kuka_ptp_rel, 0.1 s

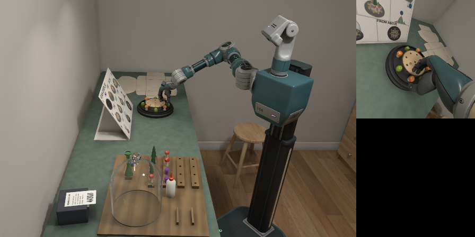R joints 80 125 -107 107 45 -57 90, 167 -673 102, 0 -1 -100, 5 -100 1, 36, tips 16 21 125, 24 72 126, 6 72 126, -10 40 66, -21 39 59. Torso joints 713. Base. Camera 1236 729 965, -57 -67 -49, -78 62 6

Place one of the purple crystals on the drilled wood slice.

PTP_REL {A1 0.37, A2 -1.47, A3 0.03, A4 3.24, A5 -0.90, A6 -2.88, A7 2.85}
GRIP(35.8)
